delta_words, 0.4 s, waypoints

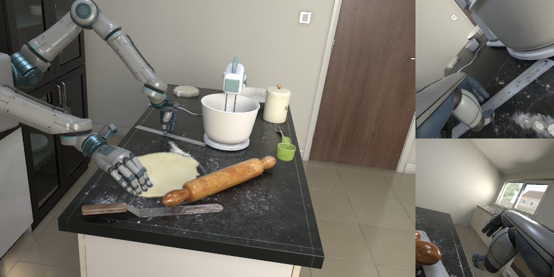R -128 503 815, 58 80 -16, 55 -53 -64, 48, tips 15 16 122, 21 79 123, 5 79 123, -13 80 119, -28 81 107. L -108 591 1384, -5 100 3, -40 1 -92, 28, tips 15 -26 122, 21 -69 123, 4 -69 123, -12 -68 120, -28 -71 108. Camera 616, 3 41 91, 100 -8 0

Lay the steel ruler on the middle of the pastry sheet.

R right 0 open 1t500500500i501500500r500500500l500500500 L right 14 down 6 cw 1 open 1t500501500i500500500m500500500r500498500l500500500
